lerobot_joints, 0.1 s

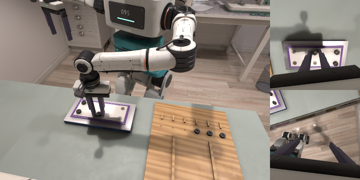R joints 119 80 -89 129 -67 109 -127, 299 -329 230, 0 0 -100, 0 -100 0, 128. L joints 90 25 -97 88 -90 83 96, 490 94 49, 0 0 -100, 54 -84 0, 29. Torso joints 322. Base. Camera 766 479 587, -61 -42 -67, -57 82 0
{"right_j1.pos": 119.0, "right_j2.pos": 79.8, "right_j3.pos": -89.3, "right_j4.pos": 128.7, "right_j5.pos": -66.8, "right_j6.pos": 109.0, "right_j7.pos": -127.0, "right_grip.pos": 100, "left_j1.pos": 90.0, "left_j2.pos": 24.7, "left_j3.pos": -97.0, "left_j4.pos": 88.2, "left_j5.pos": -89.6, "left_j6.pos": 82.9, "left_j7.pos": 96.2, "left_grip.pos": 23, "t1.pos": 321.9, "forward.pos": 0.0, "left.pos": 0.0, "turn_left.pos": 0.0}

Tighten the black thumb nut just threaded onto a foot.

{"right_j1.pos": 119.9, "right_j2.pos": 79.6, "right_j3.pos": -89.8, "right_j4.pos": 128.5, "right_j5.pos": -66.4, "right_j6.pos": 109.2, "right_j7.pos": -127.0, "right_grip.pos": 100, "left_j1.pos": 91.1, "left_j2.pos": 24.6, "left_j3.pos": -98.2, "left_j4.pos": 88.4, "left_j5.pos": -88.6, "left_j6.pos": 82.1, "left_j7.pos": 122.7, "left_grip.pos": 23, "t1.pos": 319.7, "forward.pos": -0.2, "left.pos": 0.0, "turn_left.pos": 0.0}
